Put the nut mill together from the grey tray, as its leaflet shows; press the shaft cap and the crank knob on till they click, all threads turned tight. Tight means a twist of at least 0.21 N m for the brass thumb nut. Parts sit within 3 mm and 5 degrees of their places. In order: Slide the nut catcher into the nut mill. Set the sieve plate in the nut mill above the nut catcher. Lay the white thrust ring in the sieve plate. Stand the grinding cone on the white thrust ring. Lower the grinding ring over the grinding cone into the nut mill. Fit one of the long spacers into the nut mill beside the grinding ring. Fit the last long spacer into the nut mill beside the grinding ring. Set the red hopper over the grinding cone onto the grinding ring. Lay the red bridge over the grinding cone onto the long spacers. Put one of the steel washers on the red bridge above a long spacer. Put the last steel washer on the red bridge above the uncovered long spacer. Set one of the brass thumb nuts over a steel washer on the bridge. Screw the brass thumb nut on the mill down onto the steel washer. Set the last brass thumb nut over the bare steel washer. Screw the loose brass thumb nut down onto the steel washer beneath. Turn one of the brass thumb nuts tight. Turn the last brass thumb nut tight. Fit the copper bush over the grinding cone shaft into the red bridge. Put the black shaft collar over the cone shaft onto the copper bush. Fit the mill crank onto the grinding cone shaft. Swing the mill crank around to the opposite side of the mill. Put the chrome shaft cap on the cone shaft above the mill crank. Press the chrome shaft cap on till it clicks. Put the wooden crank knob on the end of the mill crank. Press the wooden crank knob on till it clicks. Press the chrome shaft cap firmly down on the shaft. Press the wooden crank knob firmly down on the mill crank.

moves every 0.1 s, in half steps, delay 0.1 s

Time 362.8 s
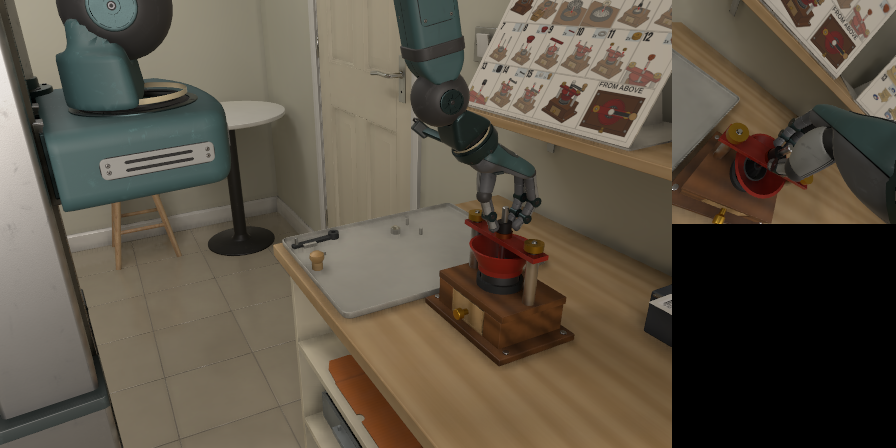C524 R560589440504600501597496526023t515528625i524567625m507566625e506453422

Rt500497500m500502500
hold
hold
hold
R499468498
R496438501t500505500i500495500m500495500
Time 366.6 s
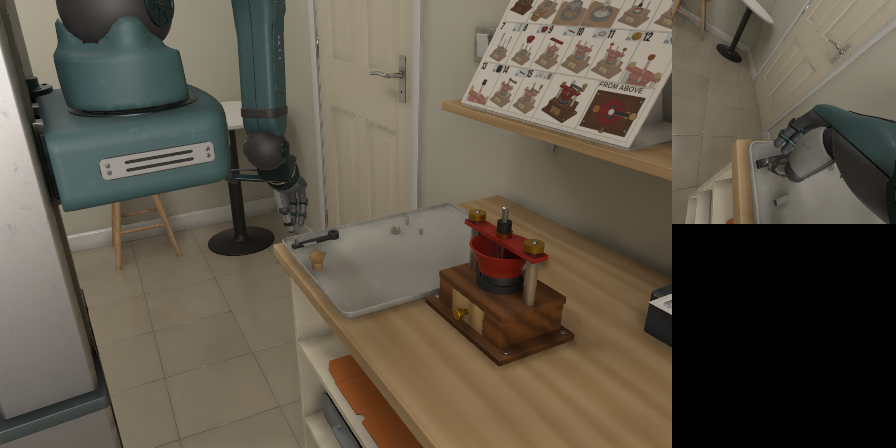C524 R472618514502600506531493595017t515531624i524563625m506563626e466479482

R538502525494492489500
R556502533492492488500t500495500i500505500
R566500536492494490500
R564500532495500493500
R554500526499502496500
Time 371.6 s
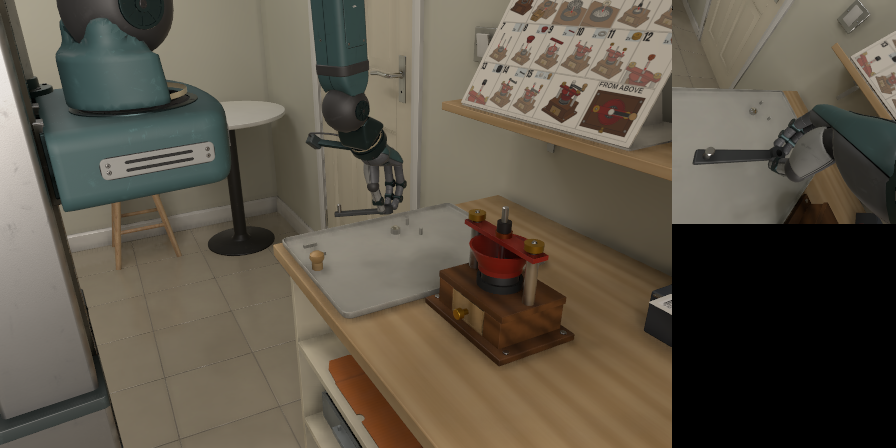C524 R524597484505600496568499573015t516532624i523562625m507561624e493457452

R568454417499528503500
R566454417499528503500
R568454417499528503500
R567454415499528503500
R567454415501526502500
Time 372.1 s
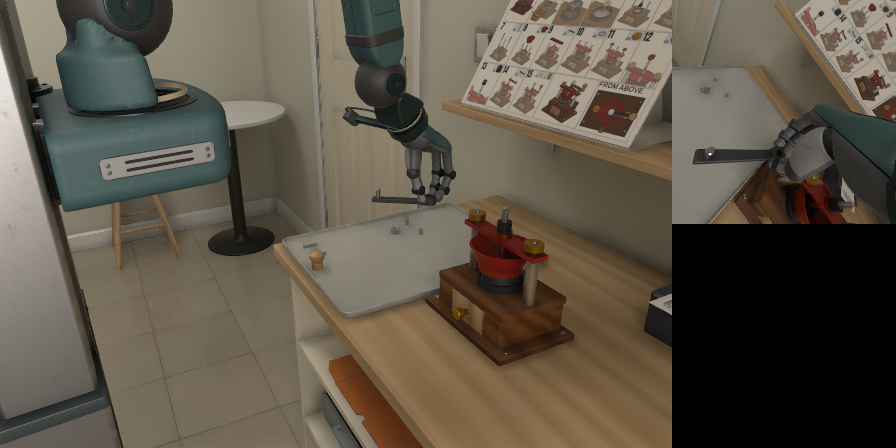C524 R541585463501600495584501554014t516532624i523562625m507561624e495447435

R567454415501526502500
R566456417501526502500
R561466421501524502500
R552478431500520500500
R538496451498512501500t501523491m499490496
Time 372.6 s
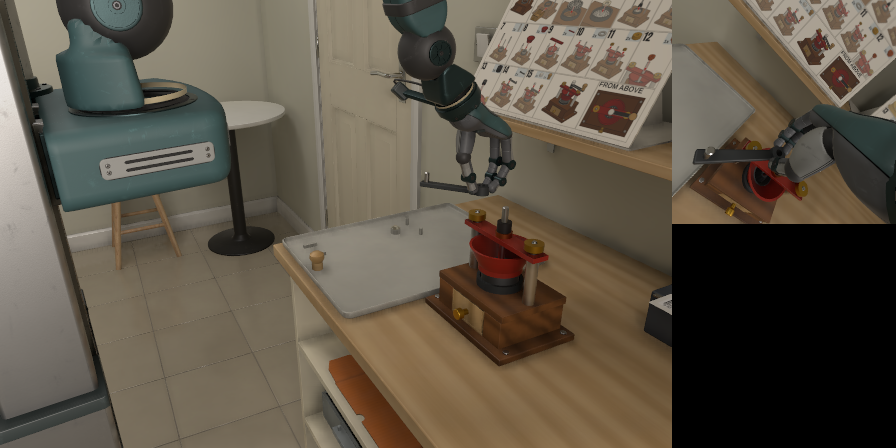C524 R556575444499600496594502534014t516532624i523562625m507561624e495442422

R522510471498506501500
R510512486
R504504494500502500500
hold
hold
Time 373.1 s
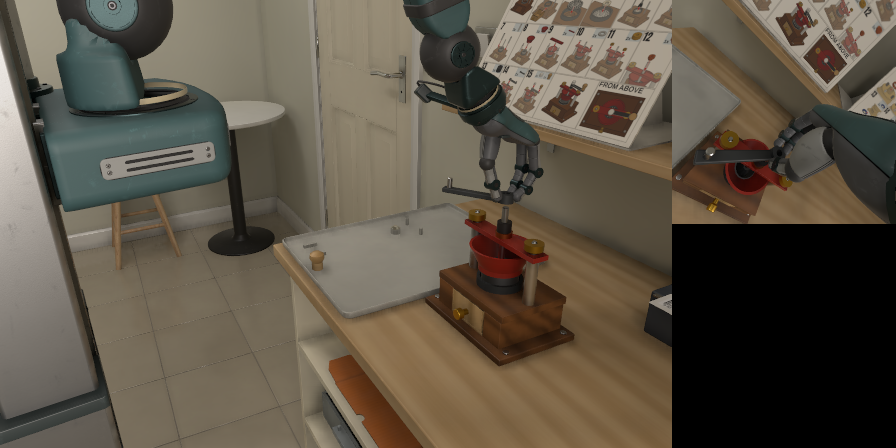C524 R559577440498600496595503531014t515532624i523563625m506561624e497443420

hold
hold
R498500501
hold
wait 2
R500502500504500492500
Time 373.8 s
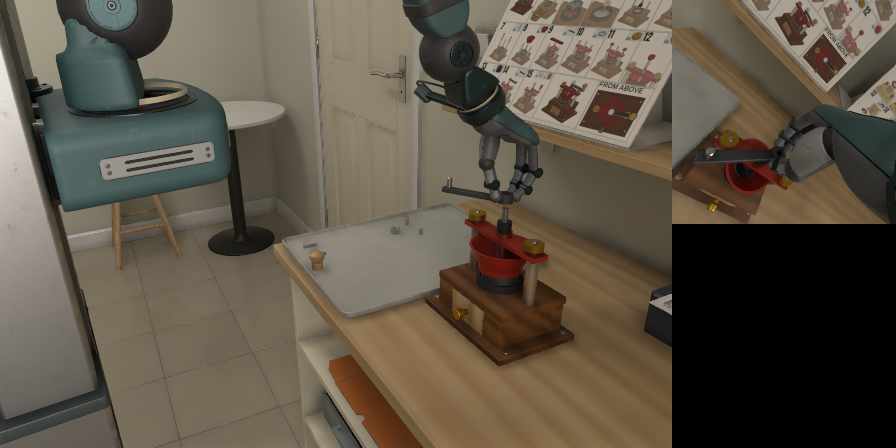C524 R559577440498600496595503531014t515532624i523563625m506561624e497443420

R498506501506502487500
R498508501505502490500
R498510501
R500510500
R500510500
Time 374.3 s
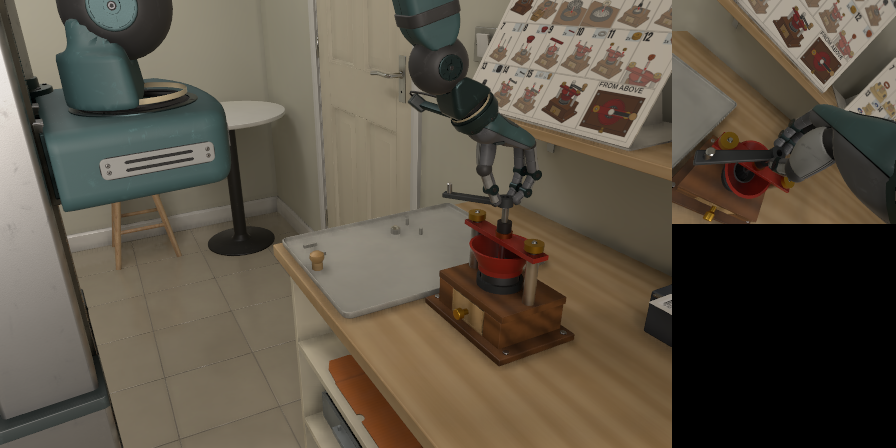C524 R559579440505600498595496530014t515532624i523563625m506561624e499445420

Rt500522491
hold
hold
R500506500
R500512500
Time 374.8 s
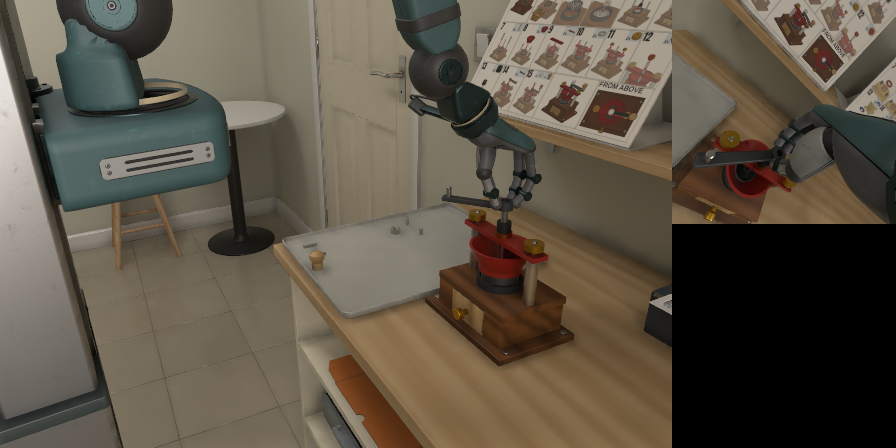C524 R559580440505600498595496530014t513533623i523562625m506561625e500446421

R500516500
R500516500t503522492i499487495
R500516500
R500514500
hold
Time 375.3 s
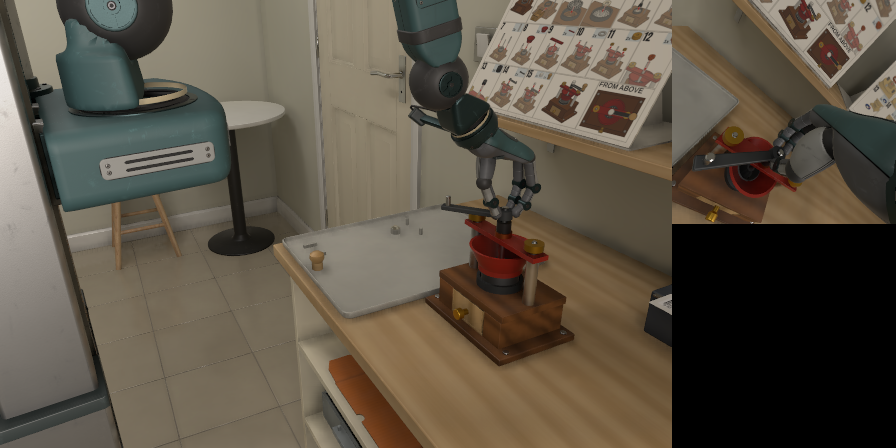C524 R559584440505600498595496530014t513532623i524562625m506561625e503449421

R498502501
hold
hold
R501500502t504520493i498489496m500491496
Rt502509498i499495499m500496499
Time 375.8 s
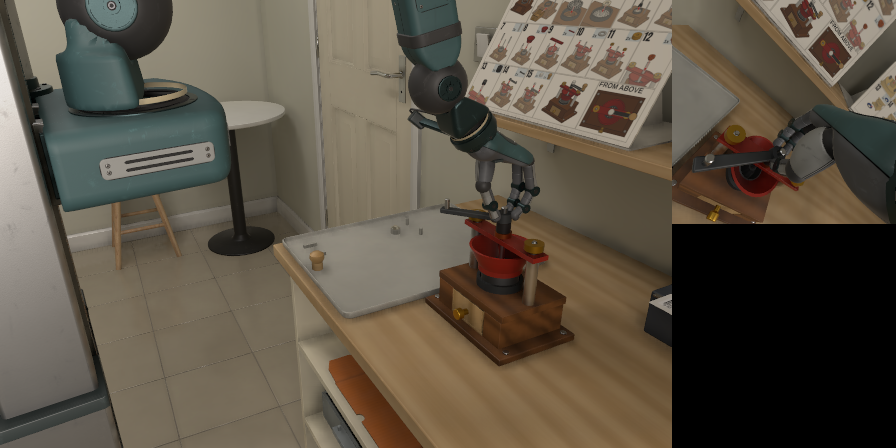C524 R559585440505600498595496530014t513532623i524562625m506561625e503450421

Rt500499500i500501500m500501500
Rt500498500i500503500m500503500
Rt500496500i500504500m500505500
R500500500t500495500i500506500m500506500
Rt501495500m500505500
